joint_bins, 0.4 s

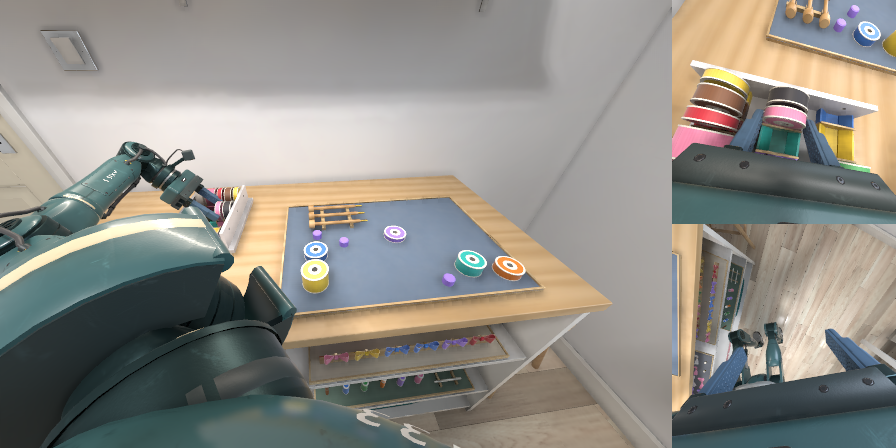R joints -15 136 41 93 -44 102 -148, 379 -295 1107, 0 0 -100, 0 -100 0, 110. L joints 111 120 -97 64 -62 95 93, 184 687 834, 55 -38 -74, -57 -82 1, 56. Torso joints 243. Base. Head 49 37. Camera 87 65 1185, 53 60 -60, 75 -66 0

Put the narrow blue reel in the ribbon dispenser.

128 128 128 128 128 128 128 255 128 128 128 128 128 128 128 168 128 128 128 128 128 128
